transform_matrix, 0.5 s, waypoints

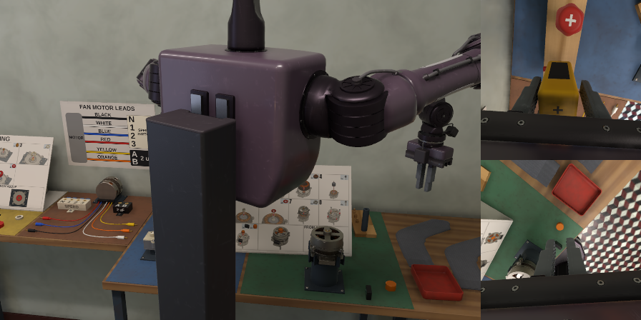R 566 -242 1118, 0 0 -100, -30 -95 0, 15. L 471 632 989, 0 0 -100, -80 -60 0, 54. Base. Camera -642 -502 1606, 75 56 -35, 60 -80 0
right matrix: 0.954 -0.300 0.001 0.566 -0.300 -0.954 -0.002 -0.242 0.001 0.002 -1.000 1.118; gripper: 0.015
left matrix: 0.595 -0.804 0.000 0.471 -0.803 -0.595 -0.005 0.632 0.003 0.003 -1.000 0.989; gripper: 0.054
base: 0.000 0.000 0.000

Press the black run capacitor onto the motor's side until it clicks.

right matrix: 0.849 -0.528 -0.004 0.521 -0.528 -0.849 0.003 -0.220 -0.005 -0.001 -1.000 1.061; gripper: 0.047
left matrix: 0.595 -0.804 -0.001 0.463 -0.804 -0.595 -0.005 0.639 0.004 0.004 -1.000 1.056
